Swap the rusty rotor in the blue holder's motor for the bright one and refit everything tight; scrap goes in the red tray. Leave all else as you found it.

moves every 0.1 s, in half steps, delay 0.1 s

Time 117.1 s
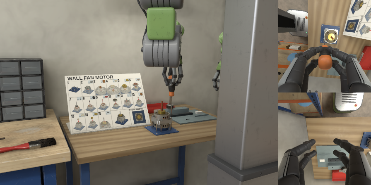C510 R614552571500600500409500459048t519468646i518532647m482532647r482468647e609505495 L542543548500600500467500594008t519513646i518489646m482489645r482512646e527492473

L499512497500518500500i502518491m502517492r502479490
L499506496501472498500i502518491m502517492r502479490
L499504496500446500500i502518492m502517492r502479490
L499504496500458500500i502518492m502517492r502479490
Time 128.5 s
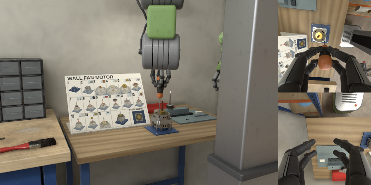C510 R614552571500600500409500459048t519468646i518532647m482532647r482468647e609504495 L527543541500600500528500404008t519513646i518489646m482489646r482512646e521504467

L498498495500612500500i501518491m501517492r501479490
L498498495500612500500i501518491m501517492r501479490
L498498495500610500500i501518491m501517492r501479490
L497500497500610500500i501518492m501517492r501479490
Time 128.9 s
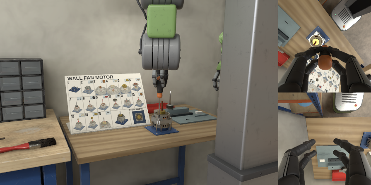C510 R614552571500600500409500459048t519468646i518532647m482532647r482468647e609504495 L527543540500600500448500414008t519513646i518489646m482489646r482512646e521500466

L497498497500612500500i501518492m501517492r501479490
L497498497500612500500i501518491m501517492r501479490
L499498497500612500500i501518491m501517492r501479490
L499498497500612500500i501518491m501517492r501479490
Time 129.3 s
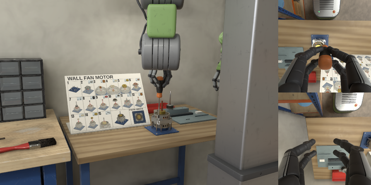C510 R614552571500600500409500459048t519468646i518532647m482532647r482468647e609504495 L527543540500600500402500480008t519513646i518489646m482489646r482512646e521496465

L499498497500612500500i501518491m501517492r501479490e499492502
L497498497500610500500i501518491m501517492r501479490e499500504
L496498499500610500500i501518491m501517492r501479490e499504504
L498498499500612500500i501518491m501517492r501479490
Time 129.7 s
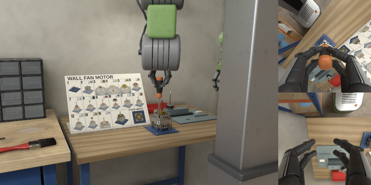C510 R614552571500600500409500459048t519468646i518532647m482532647r482468647e609504495 L527543540500600500419500558008t519513646i518489646m482489646r482512646e521495465

Re499498502 L499498497500612500500i501518491m501517492r501479490e499500504
L499496497501612498500i501518491m501517492r501479490
L499498497500612500500i501518491m501517492r501479490
L501498498500612500500i501518491m501517492r501479490
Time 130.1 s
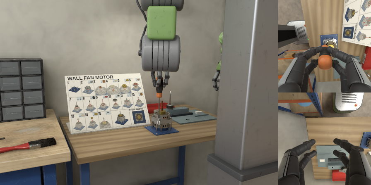C510 R614552571500600500409500459048t519468646i518532647m482532647r482468647e609504495 L527543541500600500488500599008t519513646i518489646m482489646r482512646e521493465

L501498498500612500500i501518491m501517492r501479490
L501500498501610498500i501518491m501517492r501479490
L499502497501598498500i501518491m501517492r501479490
L499502497502580501500i501518491m501517492r501479490
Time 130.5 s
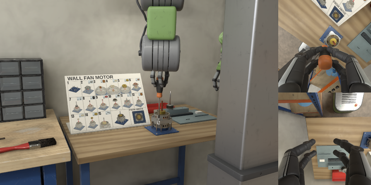C510 R614552571500600500409500459048t519468646i518532647m482532647r482468647e609504495 L527543541500600500564500577008t519513646i518489646m482489646r482512646e521489465

L499508496502546501500i501518491m501517492r501479490
L499512496500512500500i501518491m501517492r501479490
L499508497500472500500i501518491m501517492r501479490
L499504497500446500500i501518492m501517492r501479490
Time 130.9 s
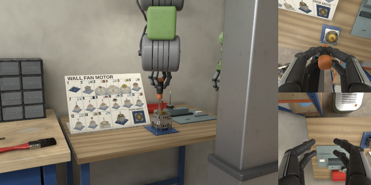C510 R614552570500600500409500459048t519468646i518532647m482532647r482468647e609504495 L527545541500600500581500558008t519513646i518489646m482489646r482512646e521490464

L498504495500456500500i501518492m501517492r501479490
L498504495i501518492m501517493r501479490
Li501518492m501517493r501479490
Li501518491m501517492r501479490
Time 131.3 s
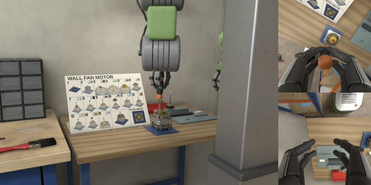C510 R614552570500600500409500459048t519468646i518532647m482532647r482468647e609504495 L527545541500600500566500576008t519513646i518489646m482489646r482512646e521491464

L499504497500490500500i501518491m501517492r501479490
L497504497500452500500i501518492m501517492r501479490
L498504495500412500500i501518492m501517492r501479490
L498504495500392500500i501518492m501517493r501479490
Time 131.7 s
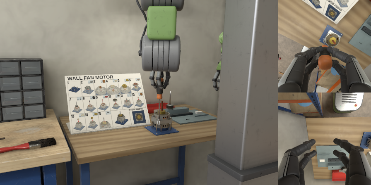C510 R614552570500600500409500459048t519468646i518532647m482532647r482468647e609504495 L527545541500600501547500588008t519513646i518489646m482489646r482512646e521493464

L498504495498386499500i501518492m501517493r501479490
L498504495498384499500i501518492m501517493r501479490
L498504495500386500500i501518492m501517492r501479490
L498504495500386500500i501518492m501517492r501479490
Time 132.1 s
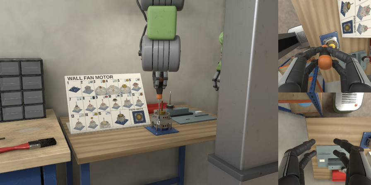C510 R614552570500600500409500459048t519468646i518532647m482532647r482468647e609504495 L527545541500600500467500594008t519513646i518489646m482489646r482512646e521498465

L498504495500386500500i501518492m501517492r501479490
L499504496498384499500i501518492m501517492r501479490
L500504494498384499500i501518491m501517492r501479490
L499504496500386500500i501518491m501517492r501479490
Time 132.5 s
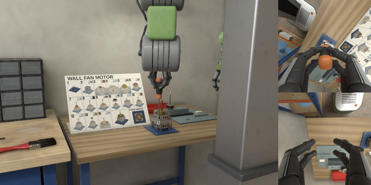C510 R614552570500600500409500459048t519468646i518532647m482532647r482468647e609504495 L527545541500600500408500539008t519513646i518489646m482489646r482512646e521503466

L499504496500386500500i501518492m501517492r501479490e500514506
L501504496498384499500e501504504
L501504496498386499500e501500504
L499504496500386500500e499502502
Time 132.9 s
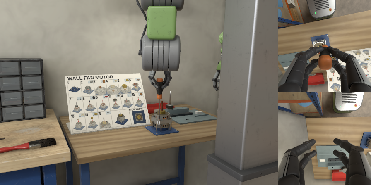C510 R614552570500600500409500459048t519468646i518532647m482532647r482468647e609504495 L527545541500600500409500459007t519513646i518489646m482489646r482512646e521505467

L499504496500386500500e499502502
L501504496500384500500e499502502
L501504498500384500500e501504503
L499504497500386500500e499504504
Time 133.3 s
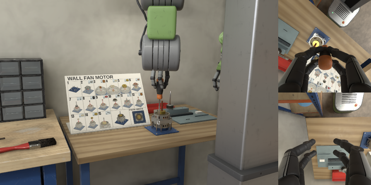C510 R614552570500600500409500459048t519468646i518532647m482532647r482468647e609504495 L527545541500600500469500405007t519513646i518489646m482489646r482512646e521505467

L499504497500390500500
L499504497500412500500
L499502497500440500500
L499494496500468500500
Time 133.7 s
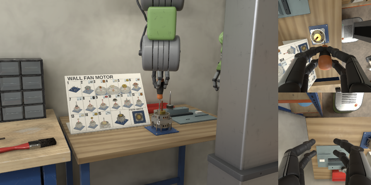C510 R614552570500600500409500459048t519468646i518532647m482532647r482468647e609504495 L527545541500600500537500407008t519513646i518489646m482489646r482512646e521507468

L499486496500494500500
L499486496500542500500
L499492496500588500500
L498498493500608500500
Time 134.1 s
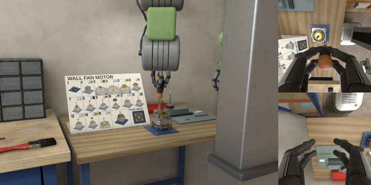C510 R614552571500600500409500459048t519468646i518532647m482532647r482468647e609504495 L527543541500600500524500403008t519513646i518489646m482489646r482512646e521504467

L498498495500612500500
L498498495500612500500
L499498497500612500500
L499498497498612499500
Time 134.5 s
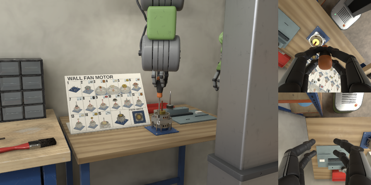C510 R614552570500600500409500459048t519468646i518532647m482532647r482468647e609504495 L527543540500600500445500417008t519513646i518489646m482489646r482512646e521500466

L497498497500612500500
L497498497501610498500
L498498495500610500500
L497498497500612500500e499490502
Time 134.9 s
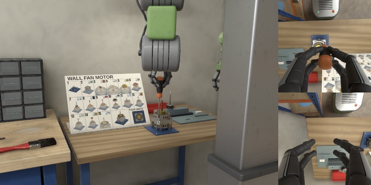C510 R614552571500600500409500459048t519468646i518532647m482532647r482468647e609504495 L527543540500600500401500484008t519513646i518489646m482489646r482512646e521496465

L499498497500612500500
L499498497500612500500e499496504
L498498499500612500500e499500504
L498500499500612500500e499502504
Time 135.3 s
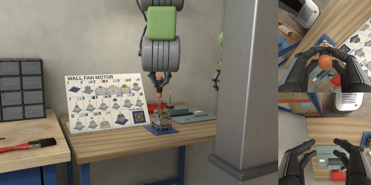C510 R614552570500600500409500459048t519468646i518532647m482532647r482468647e609504495 L527543540500600500422500562008t519513646i518489646m482489646r482512646e521495465

L498498499500612500500e499500504
L499498497500612500500
L499498497501612498500
L499498497501612498500
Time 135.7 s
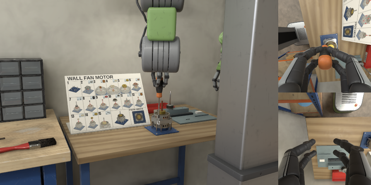C510 R614552571500600500409500459048t519468646i518532647m482532647r482468647e609504495 L527543541500600500493500600008t519513646i518489646m482489646r482512646e521494465

L501498498502612501500
L501498496502612501500
L501498496500610500500
L499500497500598500500
